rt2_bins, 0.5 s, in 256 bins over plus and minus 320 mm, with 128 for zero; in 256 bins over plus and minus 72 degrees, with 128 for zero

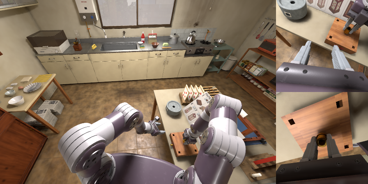R 366 -303 840, 1 -1 -100, -99 -13 -1, 27. L 392 -97 926, 40 -65 -64, -85 -53 0, 57. Base. Camera 22 13 1670, 69 13 -71, 18 -98 0

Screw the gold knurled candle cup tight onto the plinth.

0 128 128 128 129 128 23 255 128 128 128 128 128 128 101 128 128 128
